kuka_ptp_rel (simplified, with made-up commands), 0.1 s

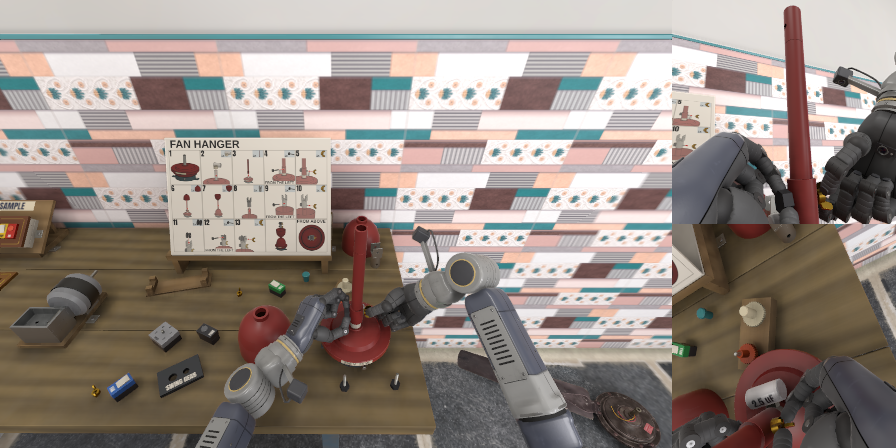R joints 29 38 -40 85 57 -90 78, 521 -59 850, -20 89 -40, 60 -21 -77, 1, tips 17 35 105, 18 58 108, 7 45 63, -10 42 56, -22 42 51. L joints 32 6 -48 84 120 -28 -82, 533 -28 850, 45 -82 -37, -63 0 -77, 5, tips 20 -32 107, 18 -60 108, 6 -45 63, -10 -43 56, -22 -41 51. Torso joints 501. Base. Head 0 36. Camera 120 0 1378, 81 0 -59, 0 -100 0

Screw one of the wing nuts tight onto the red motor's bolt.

R: PTP_REL {A1 -0.27, A2 0.47, A3 0.06, A4 -0.54, A5 0.30, A6 -0.69, A7 0.57}
R: GRIP(0.0)
L: PTP_REL {A1 -0.17, A2 -0.01, A3 0.17, A4 -0.27, A5 0.92, A6 -0.44, A7 -1.26}
L: GRIP(0.0)
